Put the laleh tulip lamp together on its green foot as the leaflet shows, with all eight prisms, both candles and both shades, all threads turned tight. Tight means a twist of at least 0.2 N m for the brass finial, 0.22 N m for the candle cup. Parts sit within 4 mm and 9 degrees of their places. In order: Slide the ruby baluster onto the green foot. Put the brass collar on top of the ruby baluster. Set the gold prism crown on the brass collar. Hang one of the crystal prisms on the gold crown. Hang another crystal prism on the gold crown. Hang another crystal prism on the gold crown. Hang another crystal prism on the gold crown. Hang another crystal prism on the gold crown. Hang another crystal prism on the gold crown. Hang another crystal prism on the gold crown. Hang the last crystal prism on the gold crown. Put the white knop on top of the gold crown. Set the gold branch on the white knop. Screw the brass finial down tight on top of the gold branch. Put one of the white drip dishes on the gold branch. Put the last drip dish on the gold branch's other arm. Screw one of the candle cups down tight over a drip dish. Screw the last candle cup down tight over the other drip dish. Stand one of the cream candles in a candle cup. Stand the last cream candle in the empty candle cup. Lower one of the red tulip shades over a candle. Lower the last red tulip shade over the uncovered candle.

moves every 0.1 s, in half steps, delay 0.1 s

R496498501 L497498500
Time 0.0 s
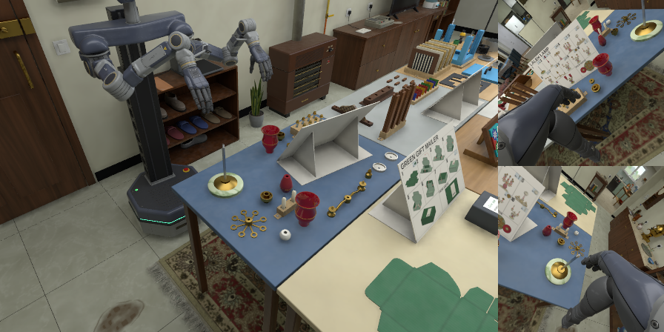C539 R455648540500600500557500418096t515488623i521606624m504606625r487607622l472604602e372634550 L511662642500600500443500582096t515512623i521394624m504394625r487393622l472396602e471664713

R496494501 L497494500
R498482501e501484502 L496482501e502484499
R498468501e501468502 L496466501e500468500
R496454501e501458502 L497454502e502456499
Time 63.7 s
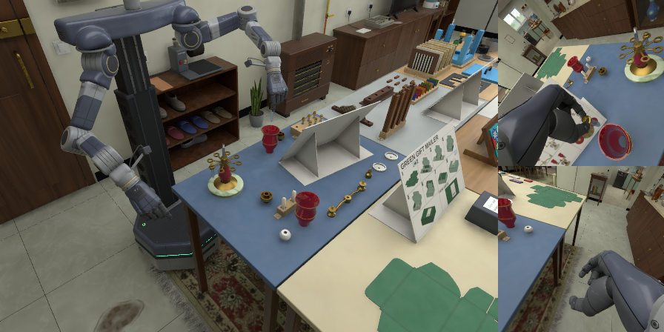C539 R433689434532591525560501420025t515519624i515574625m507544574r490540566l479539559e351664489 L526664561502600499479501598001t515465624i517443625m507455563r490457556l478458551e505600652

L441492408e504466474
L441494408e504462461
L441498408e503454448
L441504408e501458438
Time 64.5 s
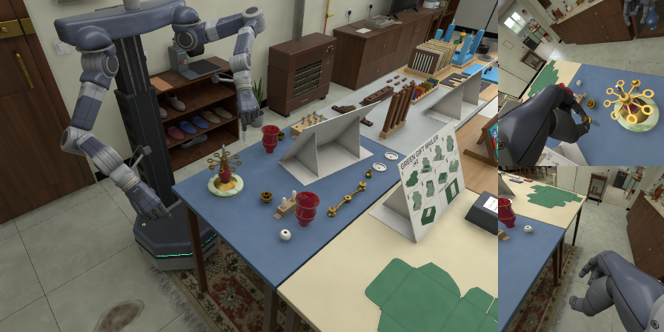C539 R433689434532591525560501420025t515519624i515574625m507544574r490540566l479539559e351664489 L494664519503600498478502598001t515465624i517443625m507455563r490457556l478458551e512596614

L439516409e481492419
L441522412499502498500e476494421
L446526419e472496427
L462530440t503485495e478496451
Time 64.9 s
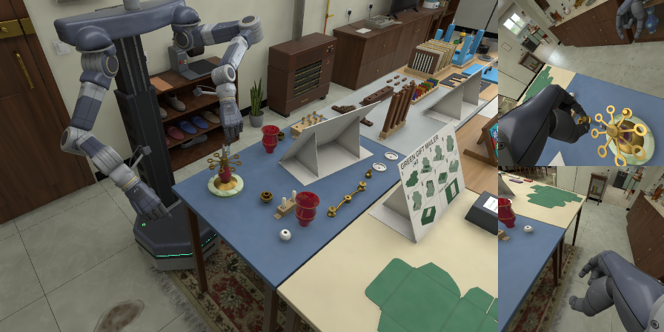C539 R433689434532591525560501420025t515519624i515574625m507544574r490540566l479539559e351664489 L480668500504600498479503598001t515465624i517443625m507455563r490457556l478458551e508600592

L480528465
L494518483
L501508493
hold
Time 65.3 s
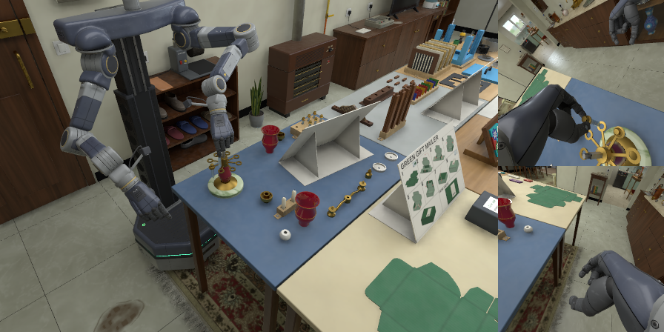C539 R433689434532591525560501420025t515519624i515574625m507544574r490540566l479539559e351664490 L474673491504600497479503598001t516465624i517443625m507455563r490457556l478458551e505604582

hold
L506514495
L509526496503500501500
L509532496504500500500
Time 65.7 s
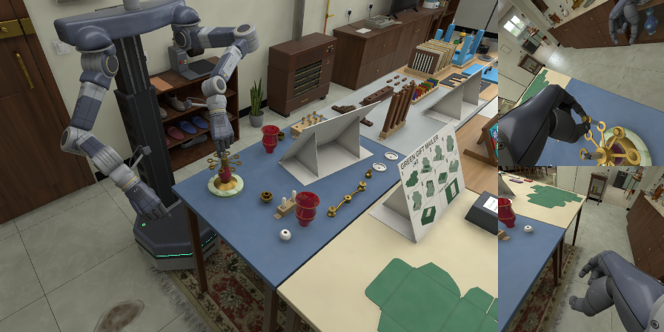C539 R433689434532591525560501420025t515519624i515574625m507544574r490540566l479539559e351664490 L474674492504600497479504598001t516465624i517443625m507455563r490457556l478458551e505605582

L506536493504500500500
L504548494e500498500
L502556495e500502500
L503554497e500502500
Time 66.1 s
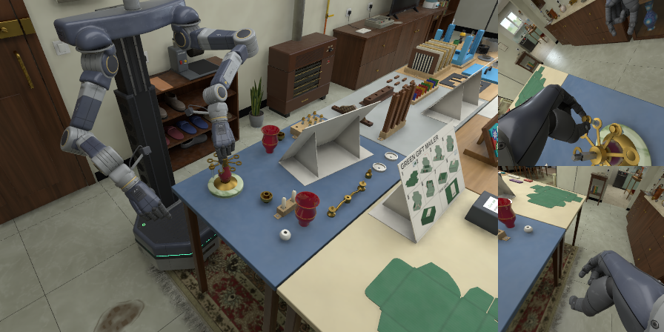C539 R433689434532591525560501420025t515519624i515574625m507544574r490540566l479539559e351664490 L475682492504600499479501598001t516465624i517443625m507455563r490457556l478458551e504609580

L505542496e504502505
L505524496503500501500
hold
hold
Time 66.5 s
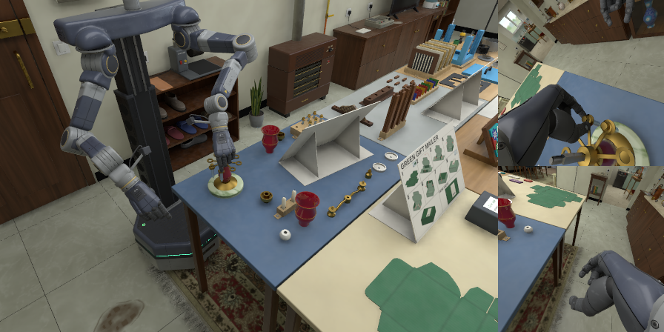C539 R433689434532591525560501420025t515519624i515574625m507544574r490540566l479539559e351664490 L475690492504600500479501598001t516465624i517443625m507455563r490457556l478458551e503613579

hold
Lt501492498i501507498
Lt500499500i500501500
Lt500502500i500499500
L505502496t500503500i500498500
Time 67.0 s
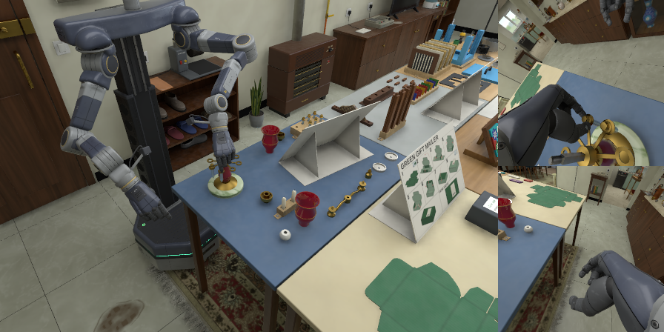C539 R433689434532591525560501420025t515519624i515574625m507544574r490540566l479539559e351664490 L475690492504600500479501598003t516466624i517442626m507455563r490457556l478458551e503613579

L505492496t500504500i500496500
L505478496t500505500i499493500m500500502r500501502l500501501
L507462497m500501505r500503503l501503503
L519450498500498500500t499502500m500500506r500501505l500502504e511440524
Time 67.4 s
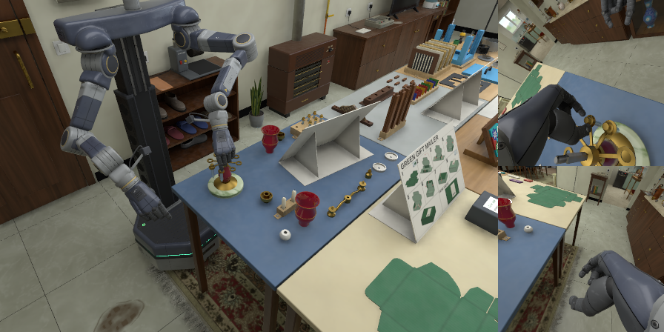C539 R433689434532591525560501420025t515519624i515574625m507544574r490540566l479539559e351664490 L475689492504600500479501598008t516470624i517439626m507455563r490457556l478458551e503612580

L547456503501496502500i499499500m500501504r500501503l501502506
L575472510503494501500r500499505
L595486517501494502500m499500502r500501505l501500504
L603496524501494502500m499499503r500501505l500500502e527470571
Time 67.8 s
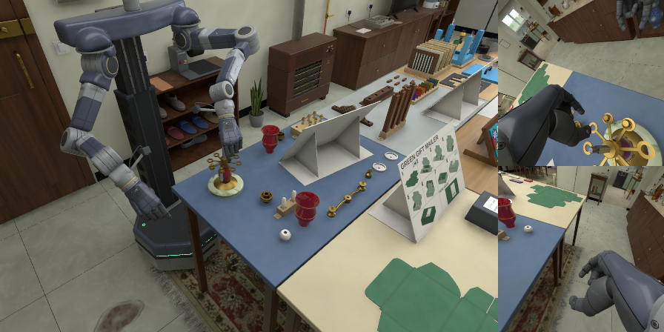C539 R433689434532591525560501420025t515519624i515574625m507544574r490540566l479539559e351664489 L484678494504600500476501597012t515473624i515434626m507456569r490459561l479461557e506607585

L603500535501492502500m500499503l500500502e526468578
L597502546501492502500m500500502e525470585
L593502555501494502500m500500502e522468593
L589500561498494501500e518466599
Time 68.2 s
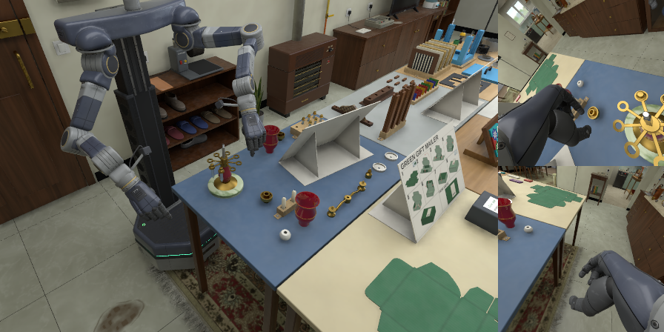C539 R433689434532591525560501420025t515519624i515574625m507544574r490540566l479539559e351664490 L505677503504600501470500596013t515473624i515434626m506456572r490460566l478461559e511607597

L587500566500492500500m500500502e513464608
L584500570501492502500e507464604
L582502571501494502500e502468607
L581500573500494500500e496468609
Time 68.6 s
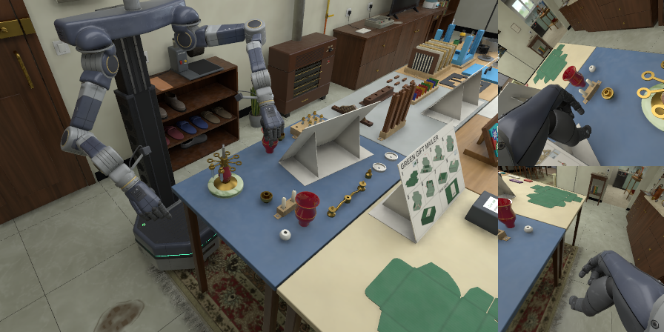C539 R433689434532591525560501420025t515519624i515574625m507544574r490540566l479539559e351664490 L522677519503600500465501594013t515473624i515434626m506456574r490460566l478461560e514607612

L581500573500494500500e491472612
L581500573500494500500e486476607
L581502573501492502500e483480600
L581502573499492503500e479482599
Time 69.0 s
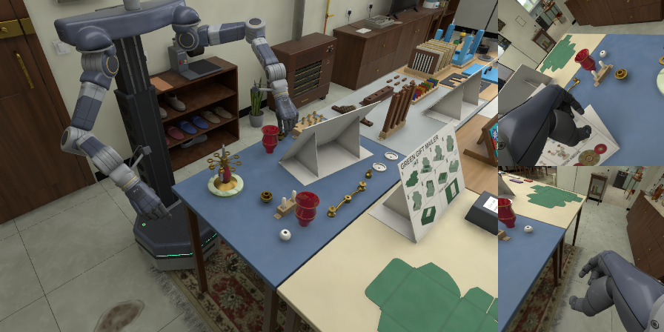C539 R433689434532591525560501420025t515519624i515574625m507544574r490540566l479539559e351664489 L538677536503600501461501592013t515473624i515434626m506456574r490460566l478461560e514609627

L581502573498494501500e476486598
Re467510528 L582498575500494500500
L581502578500492500500
L578506577500492500500e470492586
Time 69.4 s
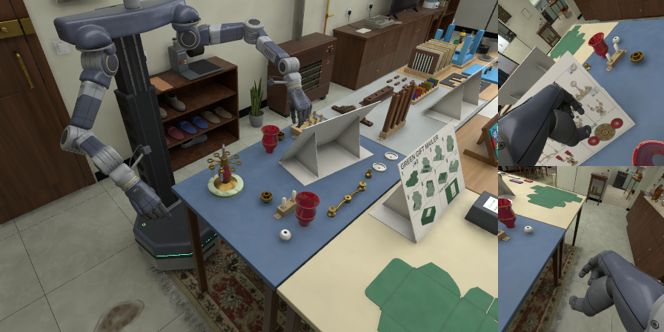C539 R433689434532591525560501420025t515519624i515574625m507544574r490540566l479539559e351663489 L553677553501600500456500590013t515473624i515434626m506456574r490460566l478461560e511613638

L576506578500492500500e472492578
L572512582500494500500e468500580
L567518586500494500500e464504582
L562524589500492500500e465502579
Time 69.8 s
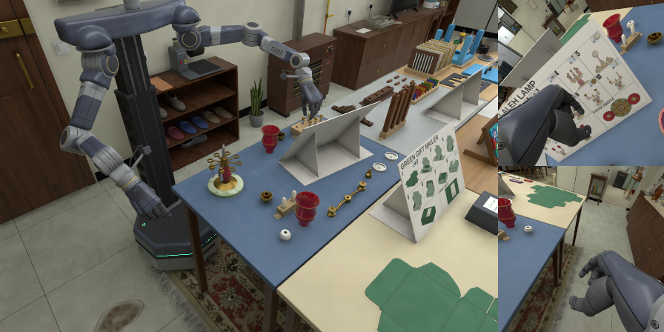C539 R433689434532591525560501420025t515519624i515574625m507544574r490540566l479539559e351663489 L568679572501600500452500587013t515473624i515434626m506456574r490460566l478461560e509618644

L549532590500492500500e459506584
L539540592500492500500e455512586
L529548590500494500500e451512586
L522554582500494500500
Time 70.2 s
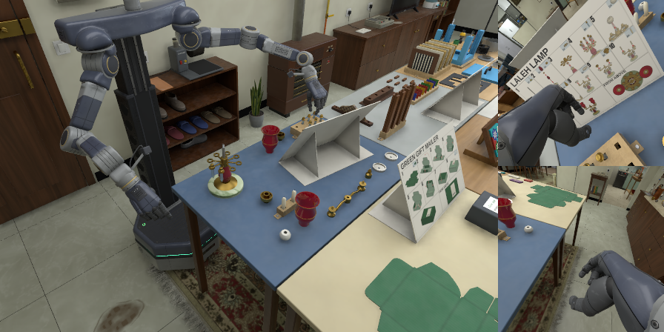C539 R433689434532591525560501420025t515519624i515574625m507544574r490540566l479539559e351664489 L577685592501600500446500584013t515473624i515434626m506456574r490460566l478461560e506623650

L516554561500494500500
L515546537
L512528517501498502500
L511512504
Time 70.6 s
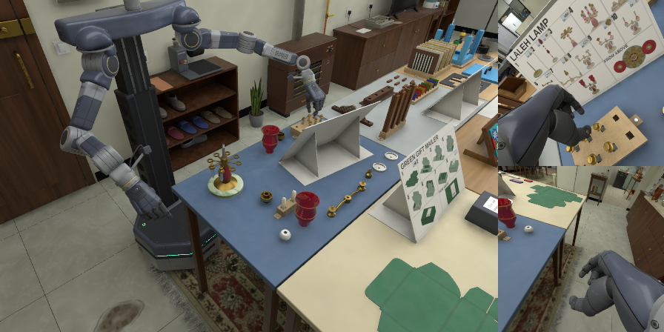C539 R433689434532591525560501420025t515519624i515574625m507544574r490540566l479539559e351664489 L578696606501600500443500582013t515473624i515434626m506456574r490460566l478461560e503630653

hold
hold
hold
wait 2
L510504498
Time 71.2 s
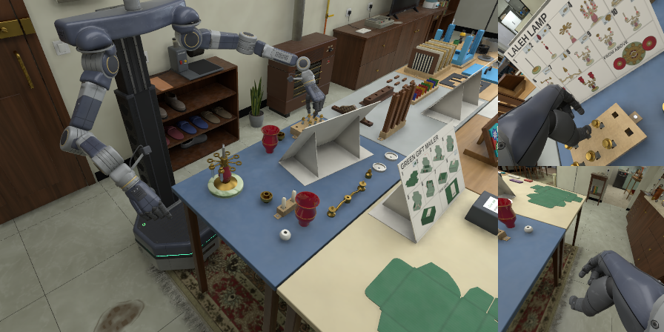C539 R433689434532591525560501420025t515519624i515574625m507544574r490540566l479539559e351664489 L578697607500600501443500582013t515473624i515434626m506456574r490460566l478461560e503630653

hold
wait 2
L509524500
L509546500497500499500
L508554499
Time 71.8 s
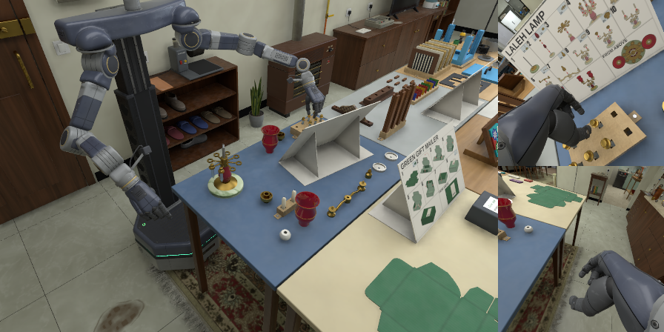C539 R433689434532591525560501420025t515519624i515574625m507544574r490540566l479539559e351664489 L578700607500600500443500582013t515473624i515434626m506456574r490460566l478461560e503631653

L511548500e471508544
L513532499
hold
hold
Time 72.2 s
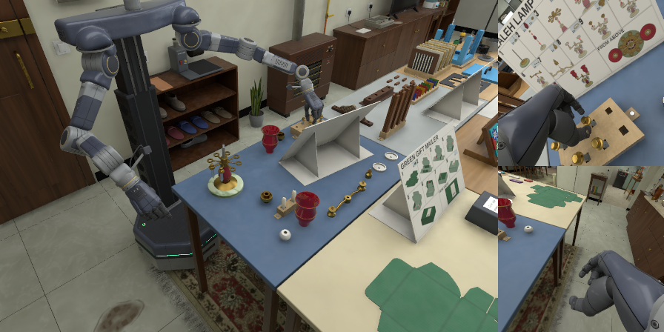C539 R433689434532591525560501420025t515519624i515574625m507544574r490540566l479539559e351664489 L578707607500600499443501582013t515473624i515434626m506456574r490460566l478461560e502636650

hold
Lt500495500i500506500
hold
Lt500495500i501506500
Lt500495500i501505500
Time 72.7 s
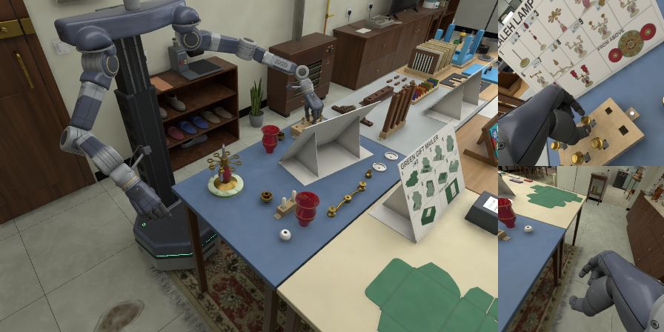C539 R433689434532591525560501420025t515519624i515574625m507544574r490540566l479539559e351664489 L578707607500600499443501582007t515469625i515438626m506456574r490460566l478461560e502636650

Lt500495500
Lt500496498i500506498
Lt501491497i502511496m500500497r500500497l500499498
Lt501487495i502515494l501500497
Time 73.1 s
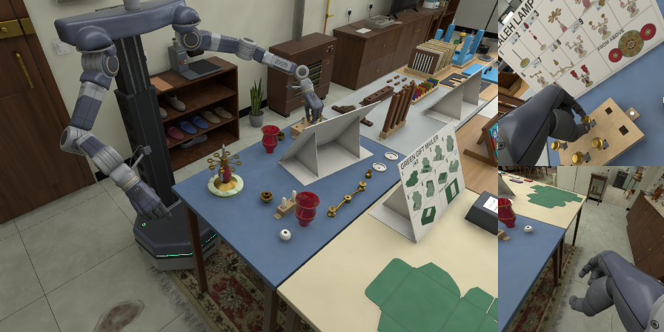C539 R433689434532591525560501420025t515519624i515574625m507544574r490540566l479539559e351664489 L578707607500600499443501582003t515466625i516441626m506456574r490460566l478461560e502636650

L511502500t501484495m500500497r500500497l501499497
L511496500i502514494m500500497r500500497l501499498
L512478501t502484494i503515494m500500497r500500497l501500498
L511458500m500500497r500500497l500500498
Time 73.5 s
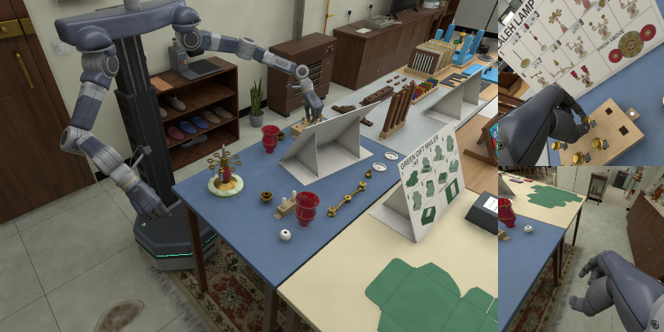C539 R433689434532591525560501420025t515519624i515574625m507544574r490540566l479539559e351664489 L578706607500600499443501582001t515466624i516443625m506456571r490460563l479460556e502636651

L505442496500506500500m500500497r500500497l500500498
L496434486500514500500
L476430471500522500500t502484495m500500497r500499497l500499498e467448574
L455434454501530502500e463446574
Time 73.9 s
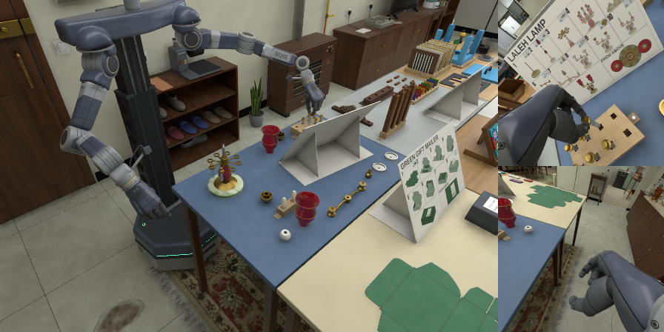C539 R433689434532591525560501420025t515519624i515574625m507544574r490540566l479539559e351664489 L577694606501600499447501585001t515465624i517443625m506456567r490460559l479460554e502630655

L441440446499534503500m500500497l500499498e461454570
L438446440498536501500e462462563
L435452437498536501500m500499498r499499499e467466554
L431460434498536501500e469472549
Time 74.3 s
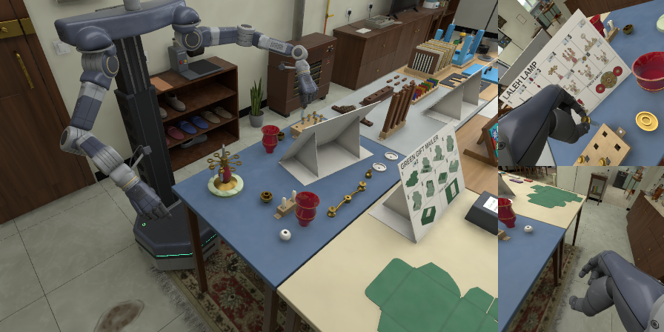C539 R433689434532591525560501420025t515519624i515574625m507544574r490540566l479539559e351664489 L563679595501600499470501595001t515466624i517443625m507456564r490459557l478459552e501622659

L430468433498534501500e470474546
L430472431498534501500t503484495r500498499e474478540
L428478432498536501500e480478533
L428484432498536501500
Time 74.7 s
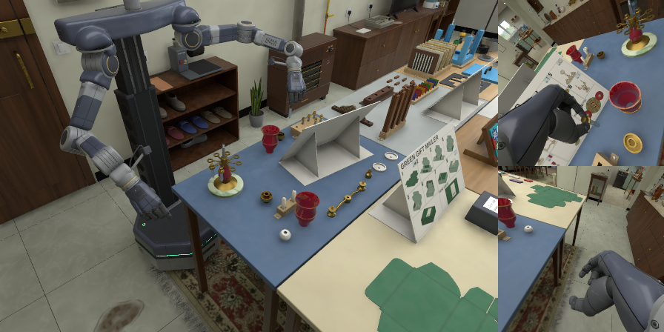C539 R433689434532591525560501420025t515519624i515574625m507544574r490540566l479539559e351663489 L546671580501600499496501600002t515466624i517443625m507455563r490458556l478459552e502618658

L424492429499534503500
L426494428498534501500e490488517
L426498428498534501500e497484508
L424500429498534501500e498488505
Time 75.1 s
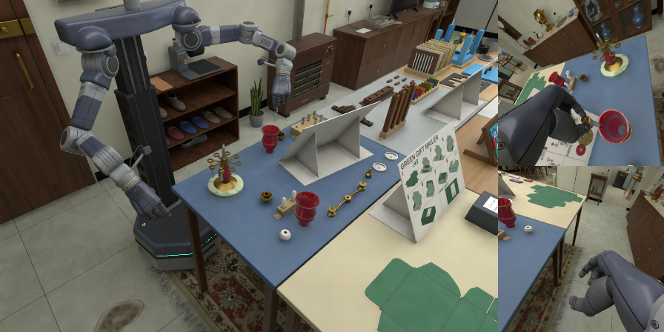C539 R433689434532591525560501420025t515519624i515574625m507544574r490540566l479539559e351663489 L528668565501600498523502597002t516466624i517443625m507455563r490457556l478459551e506618652

L424502429498534501500e503488497
L426502428498534501500e506488489
L426502428498536501500e507494482
L428498427498534501500e508486474
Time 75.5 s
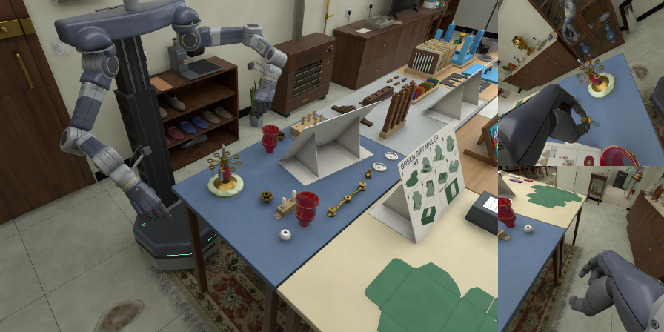C539 R433690434531591525560501420025t515519624i515574625m507544574r490540566l479539559e351664489 L512668552500600497545502589002t516466624i517443625m507455563r490457556l478459551e510618640

L426502428498534501500e509486465
L425502426498534501500e508486459
L425500426498534501500e506486449
L425500426498534501500e502488440
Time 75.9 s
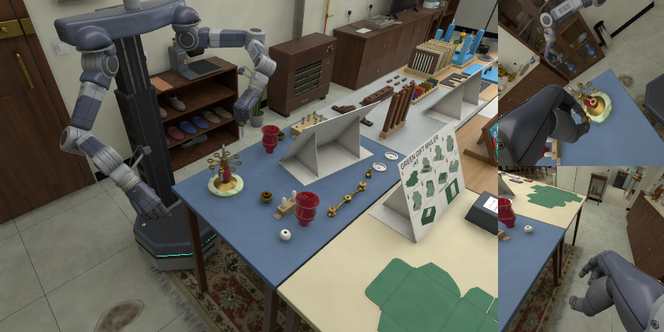C539 R433689434532591525560501420025t515519624i515574625m507544574r490540566l479539559e351664489 L491668534499600497569503572002t516466624i517443625m507455563r490457556l478459551e514619623

L425500426498534501500e497486435
L425504426498534501500e492484429
L428508427498534501500e487488431
L434512431498530501500e482492436
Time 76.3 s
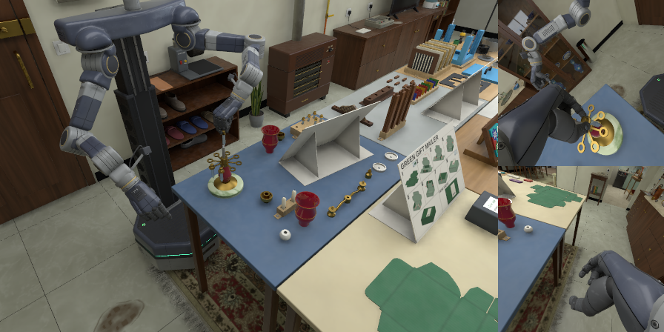C539 R433689434532591525560501420025t515519624i515574625m507544574r490540566l479539559e351664489 L473668519498600497586504551002t516466624i517443625m507455563r490457556l478459551e512620602

L456520450497522499500e487496460
L480526470497514499500e496494486
L497518484500508500500
L503508492500502500500
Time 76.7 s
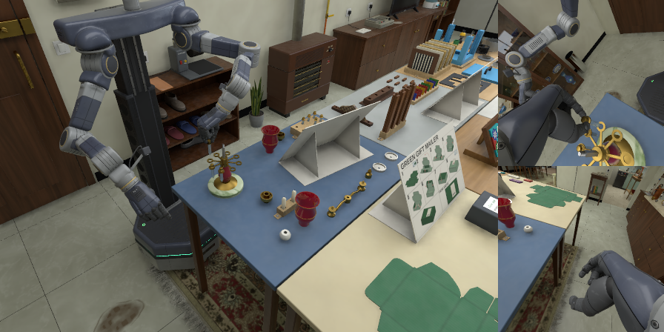C539 R433690434532591525560501420025t515519624i515574625m507544574r490540566l479539559e351664489 L462672509497600496594504535002t516466624i517443625m507455563r490457556l478459551e506622587

L506502493
hold
L506504493
L508514488
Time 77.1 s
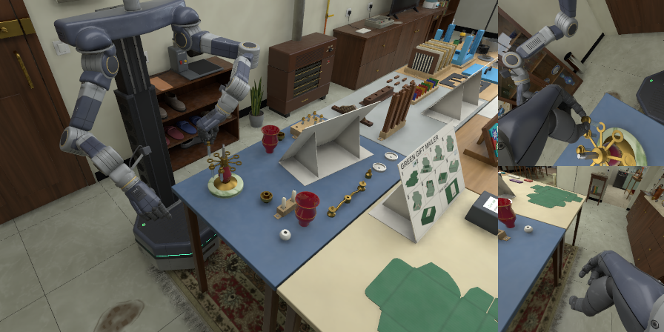C539 R433689434532591525560501420025t515519624i515574625m507544574r490540566l479539559e351664489 L461672509497600496594504534002t516466624i517443625m507455563r490457556l478459551e506623586

L509526485498500501500t503484494
L508532488
L507536490498500501500
L506548493
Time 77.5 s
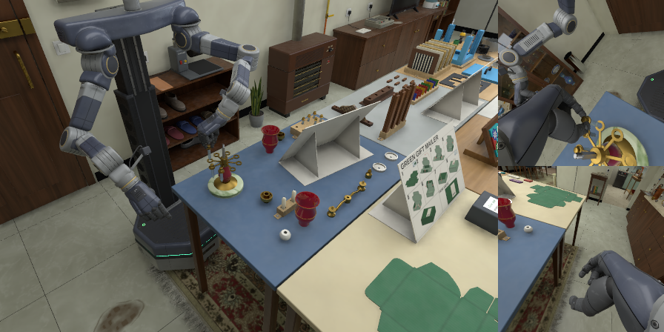C539 R433689434532591525560501420025t515519624i515574625m507544574r490540566l479539559e351664489 L462677508497600495594504534002t516465624i517443625m507455563r490457556l478459551e505626586

L506558493e509508525
L507554492
L507542492
L507524492499500498500
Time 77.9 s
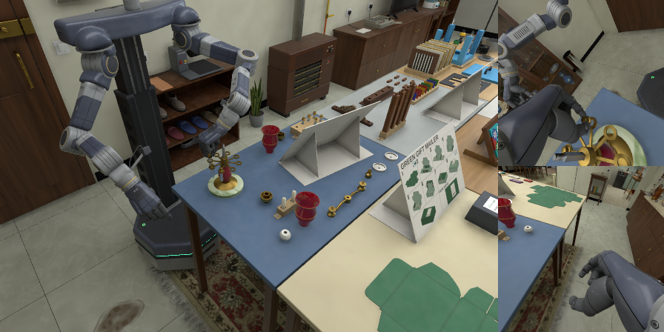C539 R433689434532591525560501420025t515519624i515574625m507544574r490540566l479539559e351664489 L462688508497600495594505534002t516465624i517443625m507455563r490457556l478459551e503631586

hold
hold
Lt502488496i501511496
Lt501496499i500504499
